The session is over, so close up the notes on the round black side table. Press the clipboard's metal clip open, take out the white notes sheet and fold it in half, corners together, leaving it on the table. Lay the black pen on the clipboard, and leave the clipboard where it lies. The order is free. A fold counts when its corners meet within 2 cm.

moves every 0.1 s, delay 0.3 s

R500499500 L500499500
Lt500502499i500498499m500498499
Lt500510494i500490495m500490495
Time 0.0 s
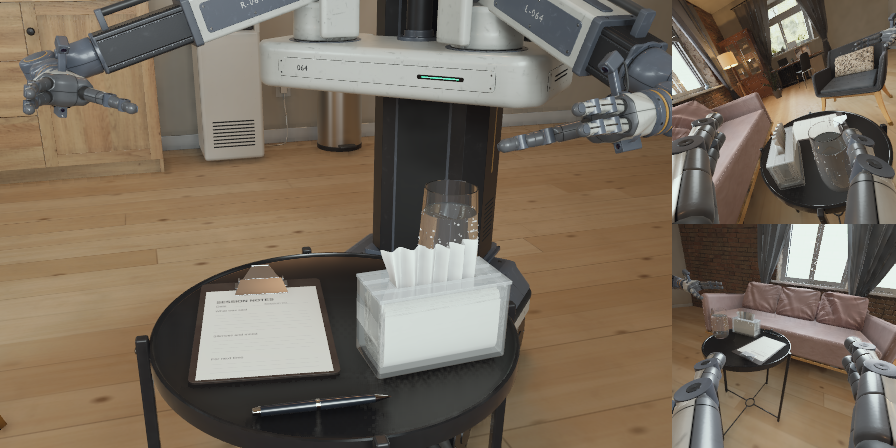C521 R405551505554507416418483445126t500425646i512574647m488574647e394539565 L564548445407506463469541586126t500575645i512426647m488426647e610535488

Lt500519488i500480489m500480489
Lt500523482i500475484m500475484
Lt500519485i500480486m500480486
Lt500511490
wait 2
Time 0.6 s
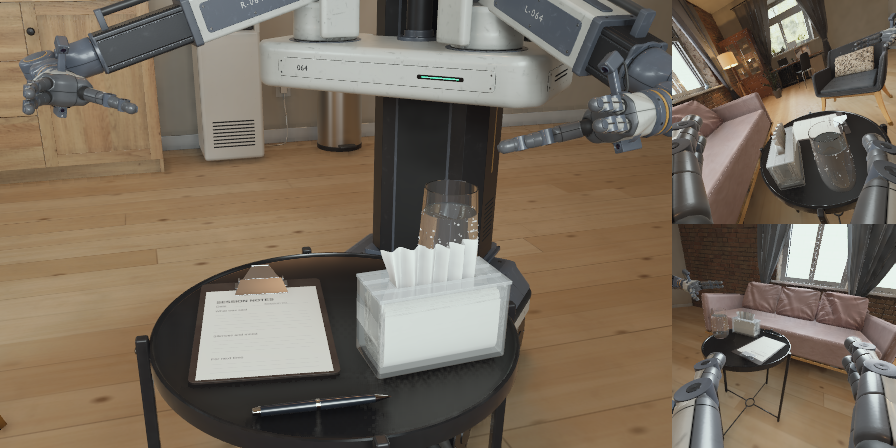C521 R405551505554507416418483445126t500425646i512574647m488574647e394539565 L564548445407506463469541586126t500595632i512406635m488406635e610535488

L498497500498500498500t500499501i500500499m500500499
L487488498491503489500t500491508i500510506m500510506
L475479496483506479500t500488510i500513508m500513508
R500499501 L469477495478507475500t500488510i500513509m500513509
L468479495478508474500t500489509i500511508m500511508
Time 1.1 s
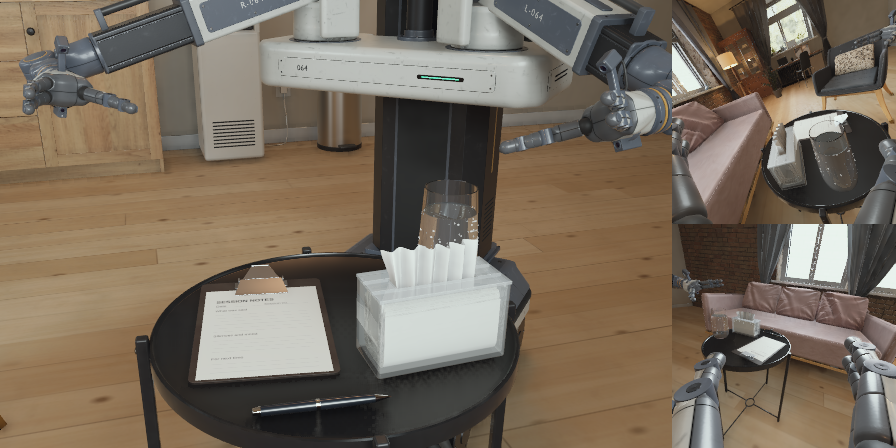C521 R405551505554508416418483445126t500425646i512574647m488574647e394539565 L563548444407508463471545584126t500601626i512399630m488399630e609535488

L469480495479510474500t500491505i500506503m500506503
L469481494479511475500t500497502i500504502m500504502
L469485494480512476500t500498501i500502501m500502501
L468488495481514476500
L468490494481516476500i500501501m500501501
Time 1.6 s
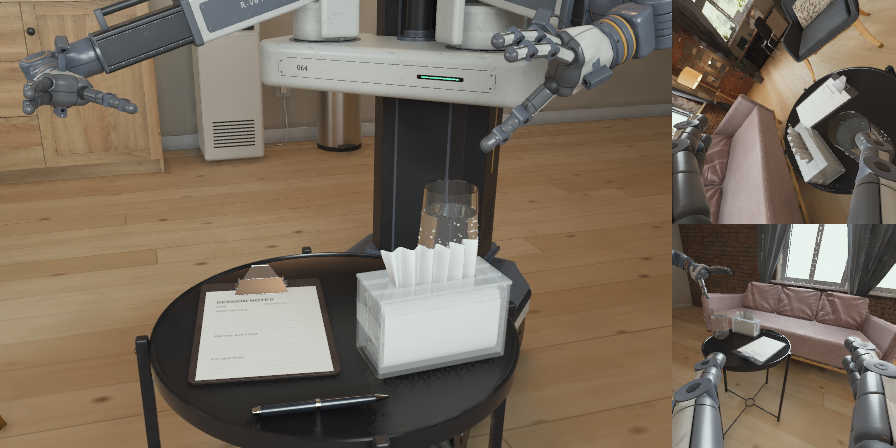C521 R405551505554507416418483445126t500425646i512574647m488574647e394539565 L546537442413539469514579560126t500585640i512415640m488415640e594513485

L468492494482518477500
L468495494484519477500
L468497494485520477500
L468499494486522478500
L468501494488523478500
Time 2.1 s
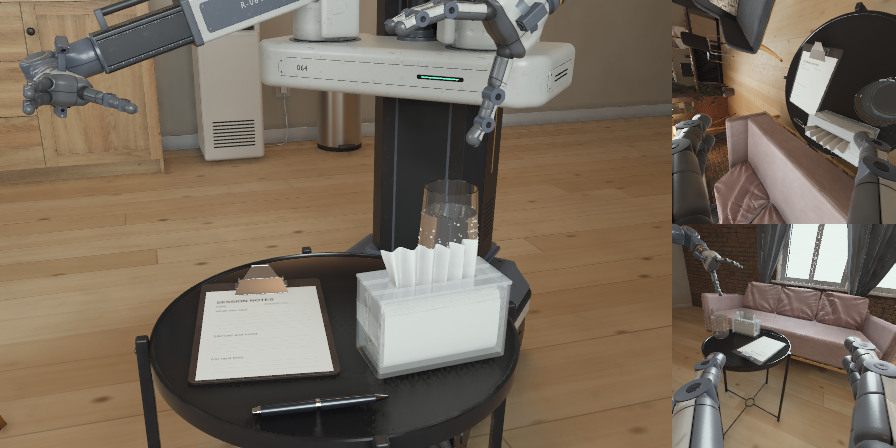C521 R405551505554508416418483445126t500425646i512574647m488574647e394539565 L527533438430567476566574514126t500584640i512417641m488417641e569494478

L468503495490525479500
L468505497491526480500
L469507498492526480500
L469508500493527481500
L470509502496528481500
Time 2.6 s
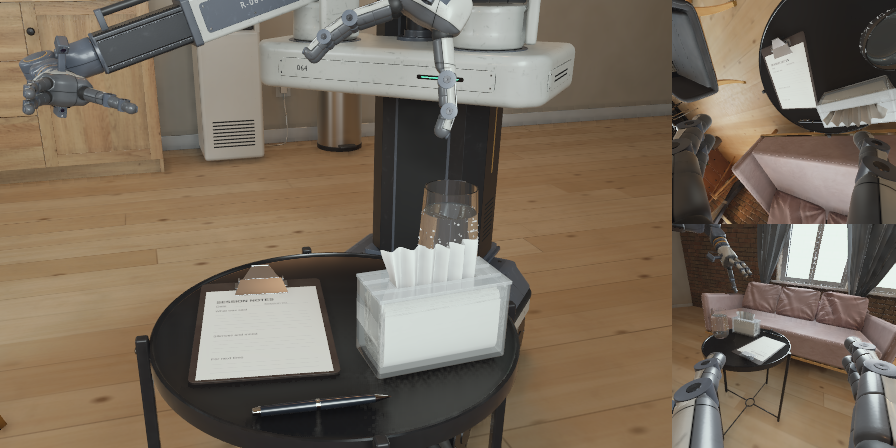C521 R405551505554508416418483445126t500425646i512574647m488574647e394539565 L509535436453587485585539464126t500584640i512417641m488417641e544486469

L471510504497529482500
L472511505499530483500
L473512507501530483500
L472512507502530484500
L472512508503530484500
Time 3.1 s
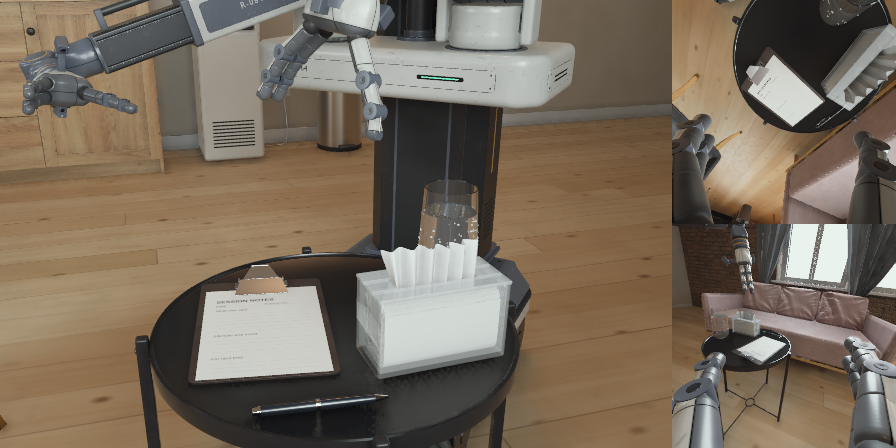C521 R405551505554508416418483445126t500425646i512574647m488574647e394539565 L495541437478597494565510424126t500584640i512417641m488417641e522485463

L473512508505530484500
L475512507505528486500
L484507504503517492500
L495501502501506497500
hold
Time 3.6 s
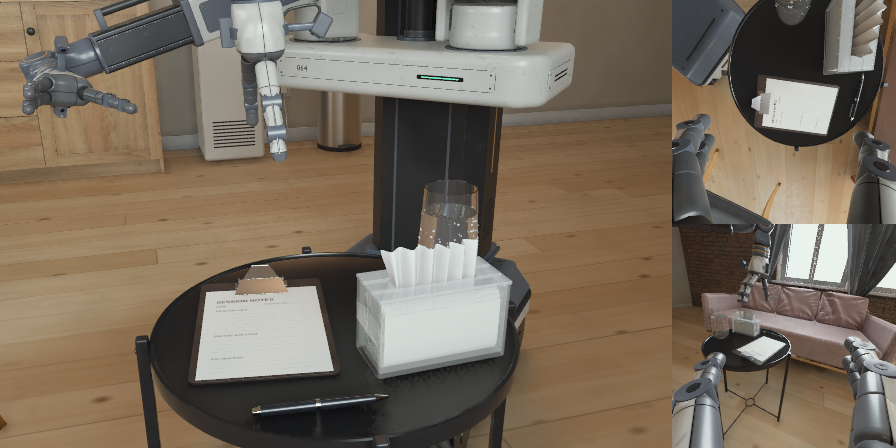C521 R405551505554508416418483445126t500425646i512574647m488574647e394539565 L480548441508600504514503401126t500584640i512417641m488417641e493489459

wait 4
L501498501
hold
L501498500
L501498500
hold
R501500500 L501500501
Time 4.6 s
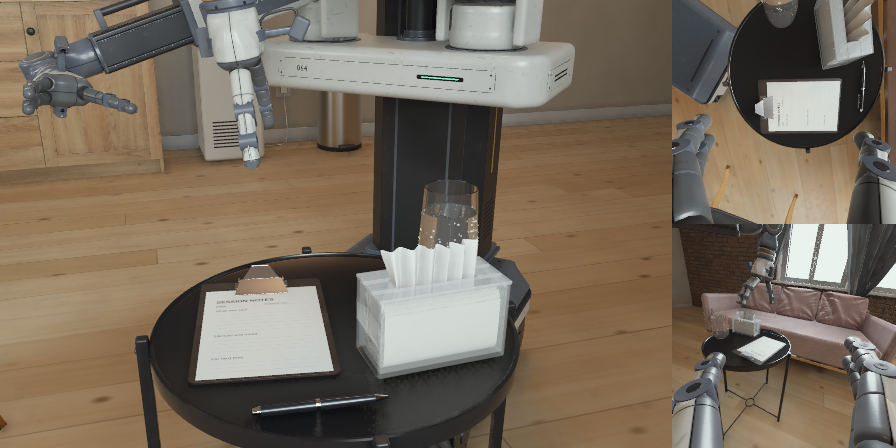C521 R405551505554507416418483445126t500425646i512574647m488574647e394539565 L478549442514599504504504400126t500584640i512417641m488417641e485491459

R501505500e500507500 L501506501e500507499
R501513501e500514500 L501513500e500514499
R500519501e500520500 L500519500e500520499
R500521500e499522500 L500521500e500522499
R501521500e500522500 L501521501e500522500
R501518501e501519500 L501517501e501519500
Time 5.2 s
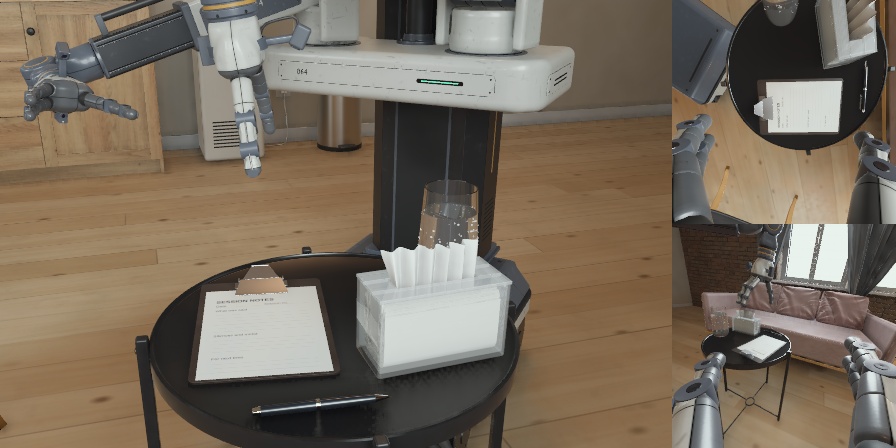C521 R405554505554507416418483445126t500425646i512574647m488574647e394542565 L478553442514599505504504400126t500584640i512417641m488417641e485494459

R501515501e500516500 L501515500e500516499
R501513500e500515500 L500513500e500515499
R500516500e500518500 L501516500e500518499
R500516501e500518500 L501516501e500518500
R501517501e500518500 L501517501e500518500
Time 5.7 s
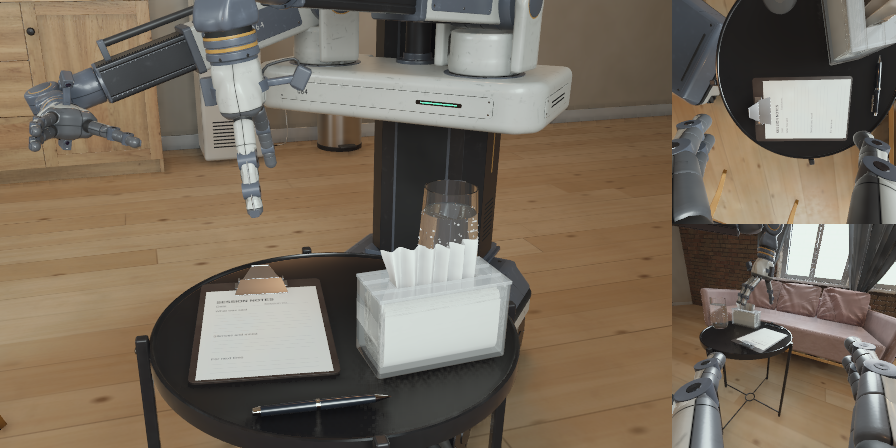C521 R405566505554507416418483445126t500425646i512574647m488574647e394554565 L478565442514599505504504400126t500584640i512417641m488417641e485507459

R501515500e501517500 L500515501e500517499
R500513500e500515500 L500513500e500515499
R500514500e500516500 L500514500e500516499
R501514501e500515500 L501514500e500516499
R501509501e501511500 L501509501e501512500
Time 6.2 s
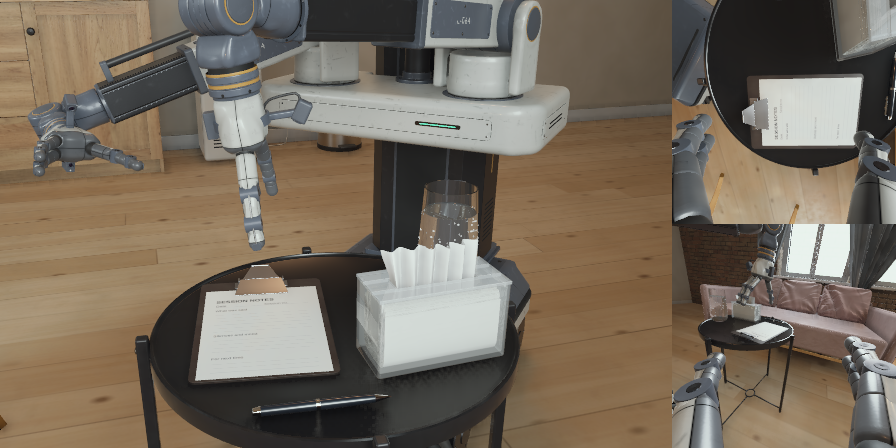C521 R405576505554507416418483445126t500425646i512574647m488574647e394564565 L478574442514599505504504400126t500584640i512417641m488417641e485516459

hold
hold
hold
hold
hold
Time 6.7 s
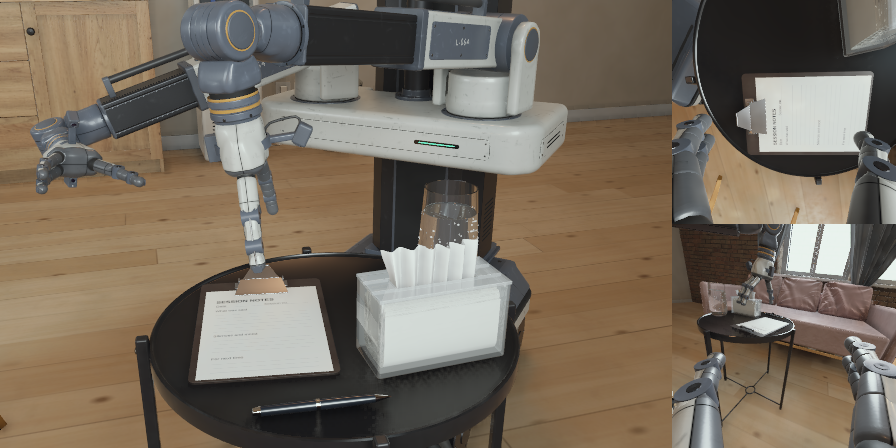C521 R405581505554507416418483445126t500425646i512574647m488574647e394568565 L478579442514599504504504400126t500584640i512417641m488417641e485520459

L500512499
L500525498
L500530498
L500529498
L500526498
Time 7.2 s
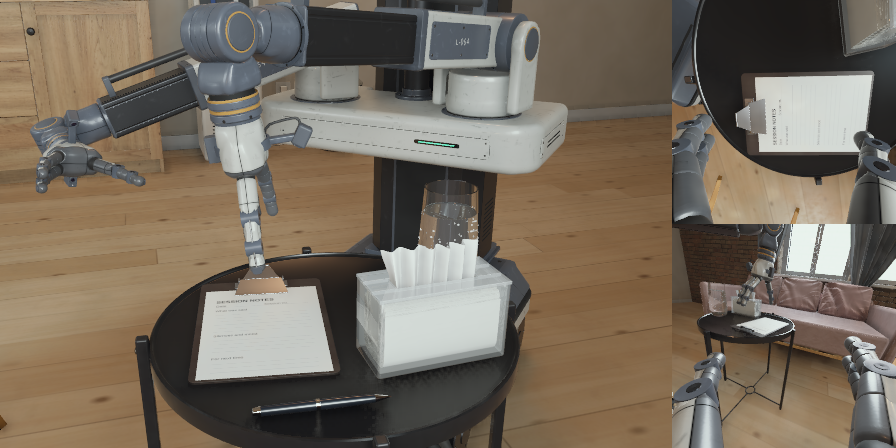C521 R405581505554507416418483445126t500425646i512574647m488574647e394569565 L478583441514599505504504400126t500584640i512417641m488417641e485525458

L501523499501500501500
L501518500
L501512500
L500509501
L500510501
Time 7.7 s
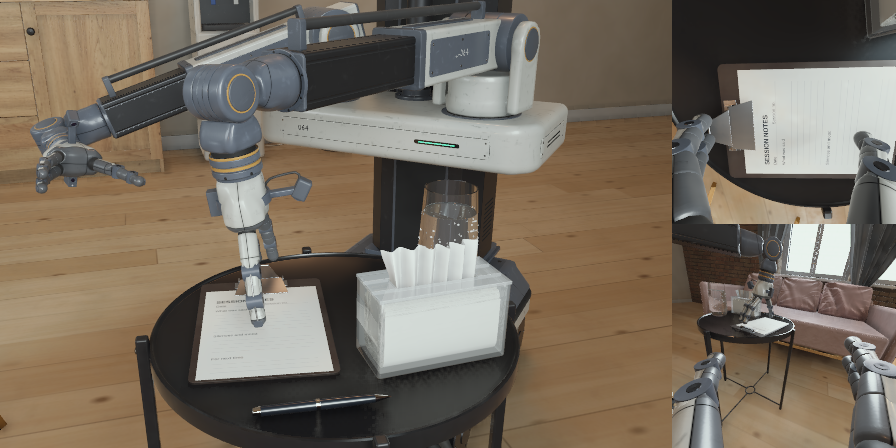C521 R405581505554507416418483445126t500425646i512574647m488574647e394569565 L478597440513599505504505400126t500584640i512417641m488417641e485536457

L500509502m500504502
L500509502m500506503
Lt500498501i500502501m500504502
Lt500493503i500505502m500507503
L500507501t500488506i500509504m500510505
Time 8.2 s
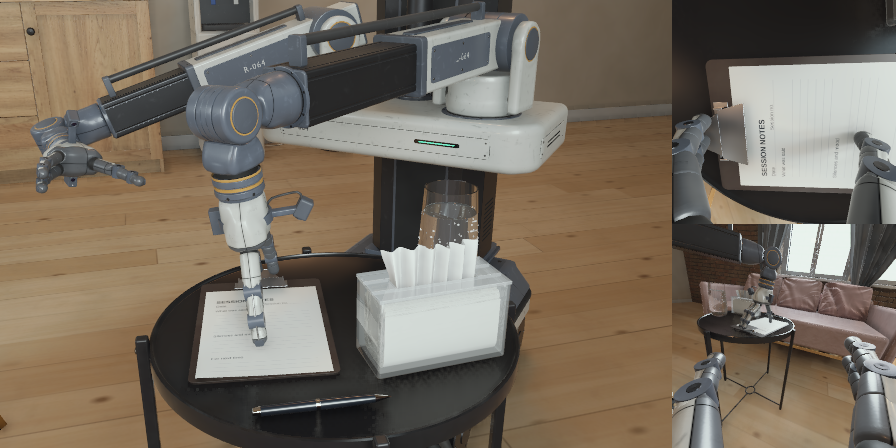C521 R405581505554507416418483445126t500425646i512574647m488574647e394569565 L478602441513599507504506400126t500585640i512416641m488413639e485540456

Lt500483508i500513506m500514507
Lt500479509i500517507m500518508
Lt500479508
R500499499 L501507501499500499500t500483506i500514505m500515507
L501506500t500488504i500510504m500512505
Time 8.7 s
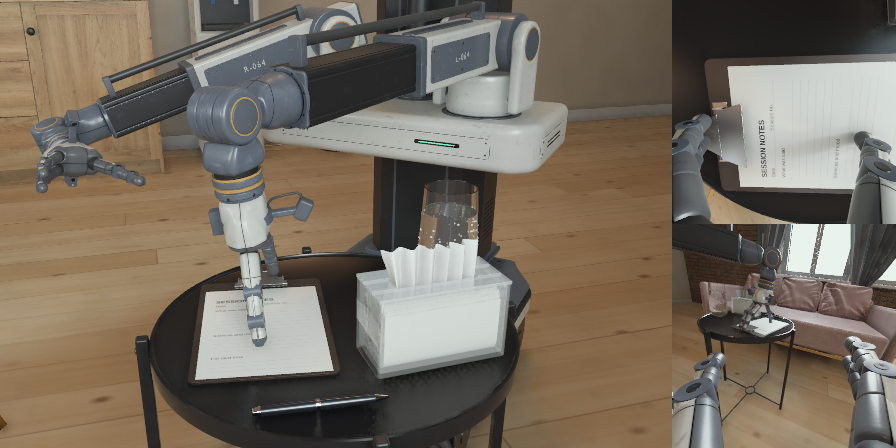C521 R405581505554507416418483445126t500425646i512574647m488574647e394569565 L478602441513599506504506400126t500584640i512417641m488413639e485540457

L501506500t500493503i500507504m500510505
L501506499500500500500t500497502i500505503m500508504
L501505500t500499501i500504502m500506504
Lt500501500
Li500503501
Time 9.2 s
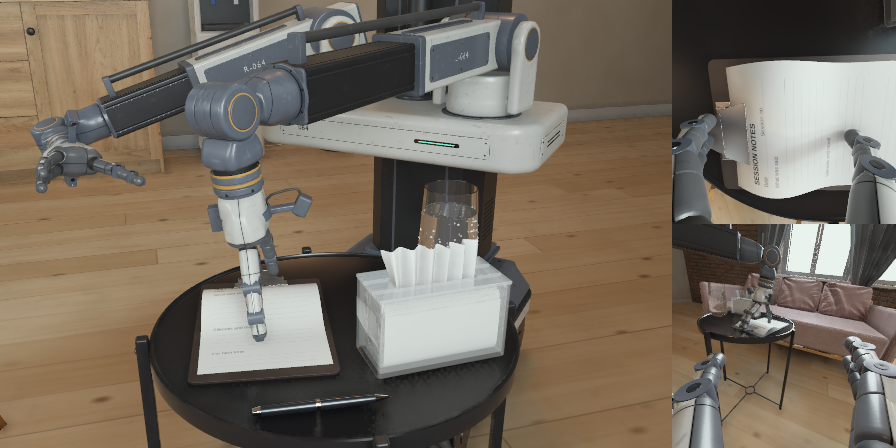C521 R405581505554507416418483445126t500425646i512574647m488574647e394569565 L478601441513599505504505400126t500576644i512421643m488416640e485539458

Lt500502499i500502501m500505502
Lt500502499
Lt500503499i500501501m500504502
L501506499m500503502
L503510493498499499500t500506497i500497498m500499500
L504514488t500512492i500490494m500494496
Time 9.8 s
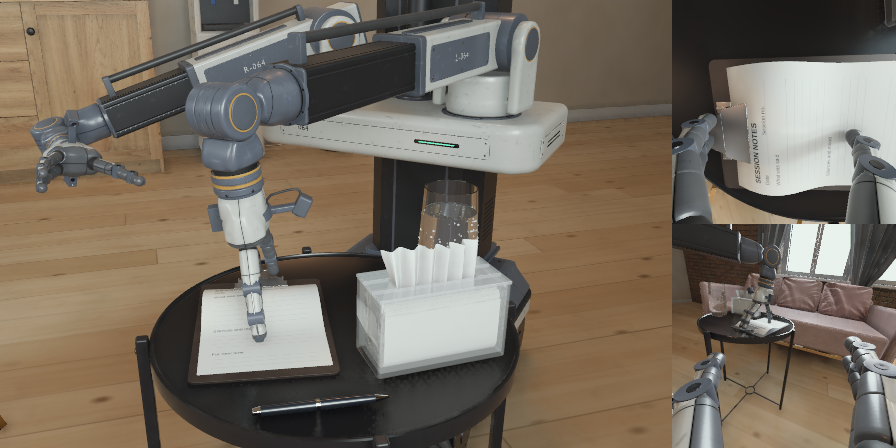C521 R405581505554507416418483445126t500425646i512574647m488574647e394569565 L478601441513599506504506400126t500578643i512420643m488416640e485539457

L503513490t500516488i500487491m500492494
L502511495t500513490i500491494m500496497
Lt500509492i500494495
Lt500506495m500503501
Li500498498m500504502
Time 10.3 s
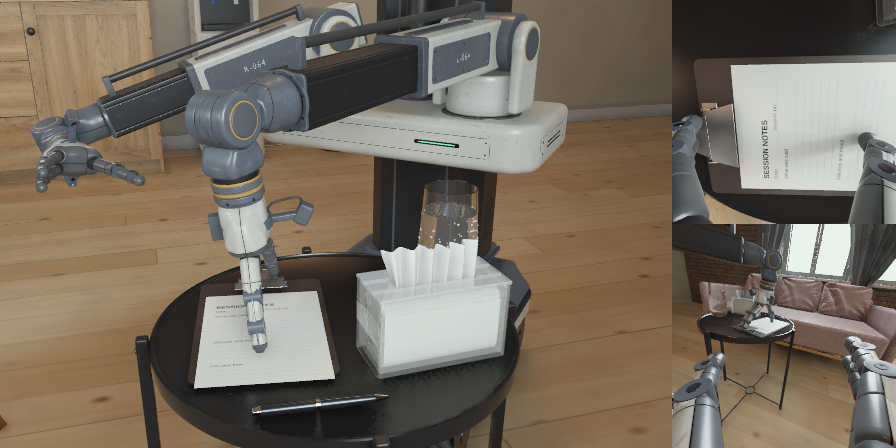C521 R405581505554507416418483445126t500425646i512574647m488574647e394569565 L478603437513599506504505400126t500590636i512408636m488403632e485541454

L501499501t500497502i500501501m500502502
L501494501t500491507i500505504m500505504
L501489499t500486509i500509506m500508506
L501485497496499501500t500487508i500509506m500511508
L501483490496498503500t500505497i500497497m500502501
